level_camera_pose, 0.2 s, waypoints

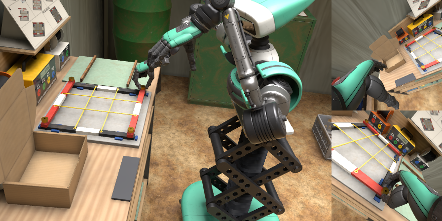R -30 780 1368, 0 100 0, -100 0 1, 15, tips 15 33 123, 24 63 125, 5 63 125, -10 40 60, -21 40 55. L 58 432 884, 0 100 0, 100 0 6, 96, tips 15 12 123, 21 -106 124, 4 -106 125, -13 -107 122, -28 -104 102. Base. Camera 1701, 5 55 83, 100 -9 0
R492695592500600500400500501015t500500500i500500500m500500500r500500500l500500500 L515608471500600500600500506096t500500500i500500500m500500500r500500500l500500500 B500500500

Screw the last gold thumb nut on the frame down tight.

R492695592500600501411500547000t501516494i498491497m501490496r500500499l501501499 L514608471
